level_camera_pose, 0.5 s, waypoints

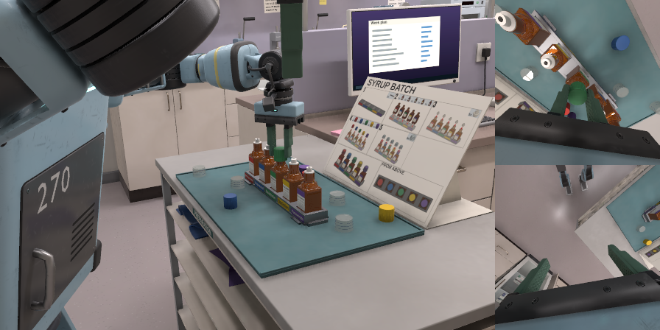R 49 56 554, 0 100 0, 9 0 100, 110. L 64 327 1100, 0 100 0, -85 0 53, 31. Base. Camera 457, -2 31 95, 100 5 0
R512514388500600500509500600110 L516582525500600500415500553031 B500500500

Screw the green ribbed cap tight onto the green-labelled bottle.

L516582525500600500503500600020
